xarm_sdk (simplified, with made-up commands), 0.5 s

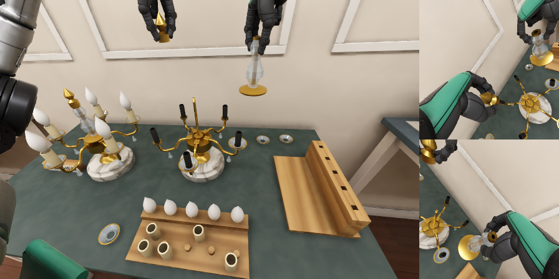R 603 106 426, 0 1 -100, 82 58 1, 25, tips 15 28 124, 24 68 125, 6 68 125, -10 42 56, -22 42 51. L 541 326 463, 0 0 -100, -98 21 0, 19, tips 16 -30 124, 24 -65 125, 6 -62 125, -10 -43 56, -22 -42 51. Base. Head 23 32. Camera 151 35 519, 69 33 -64, 38 -92 -6
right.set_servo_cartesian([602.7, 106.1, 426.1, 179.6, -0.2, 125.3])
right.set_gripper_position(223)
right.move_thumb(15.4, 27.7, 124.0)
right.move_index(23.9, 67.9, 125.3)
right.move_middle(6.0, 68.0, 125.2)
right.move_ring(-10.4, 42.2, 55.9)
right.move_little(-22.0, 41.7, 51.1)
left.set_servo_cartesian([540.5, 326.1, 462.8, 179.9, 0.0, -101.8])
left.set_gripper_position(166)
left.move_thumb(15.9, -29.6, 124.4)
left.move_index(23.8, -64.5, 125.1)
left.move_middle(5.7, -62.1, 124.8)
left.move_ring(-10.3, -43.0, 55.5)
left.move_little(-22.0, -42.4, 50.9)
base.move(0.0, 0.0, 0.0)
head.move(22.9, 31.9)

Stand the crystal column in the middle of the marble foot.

right.set_servo_cartesian([602.9, 106.1, 426.4, 179.6, -0.2, 125.3])
right.set_gripper_position(92)
right.move_thumb(16.3, 45.1, 118.7)
right.move_index(22.6, 58.9, 123.1)
right.move_middle(6.3, 58.9, 121.8)
right.move_ring(-10.6, 42.5, 55.5)
right.move_little(-21.6, 41.6, 51.1)
left.set_servo_cartesian([540.1, 326.2, 463.4, 179.9, 0.0, -101.8])
left.set_gripper_position(35)
left.move_thumb(17.1, -42.7, 120.6)
left.move_index(22.4, -55.9, 122.6)
left.move_middle(5.7, -57.9, 122.9)
left.move_ring(-10.4, -43.2, 55.2)
left.move_little(-21.4, -41.5, 51.5)
base.move(26.3, 6.3, 9.2)
